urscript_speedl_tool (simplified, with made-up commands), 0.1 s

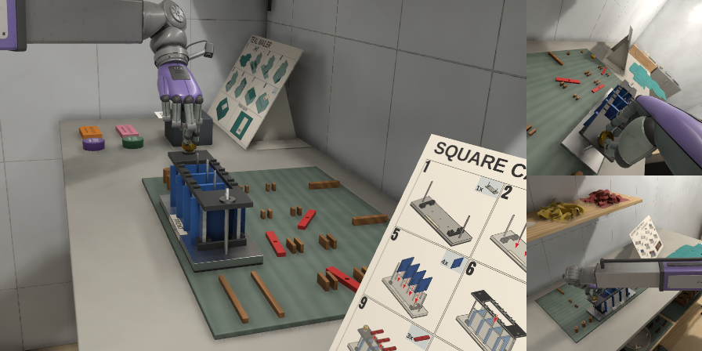R -129 282 1065, 0 100 0, 40 0 -92, 11, tips 15 35 121, 24 61 123, 7 61 122, -8 31 78, -19 32 71. Base. Camera 1229, 1 32 95, 100 -4 0

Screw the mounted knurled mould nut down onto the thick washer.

speedl(in_tool([0.004, 0.000, -0.047, 0.02, 0.01, -0.14]), a=5)
rq_move(204)
set_thumb([0.000, 0.000, 0.000])
set_index([0.000, 0.000, 0.000])
set_middle([0.000, 0.000, 0.000])
set_ring([0.000, 0.000, 0.000])
set_little([0.000, 0.000, 0.000])
set_base([0.000, 0.000, 0.00])
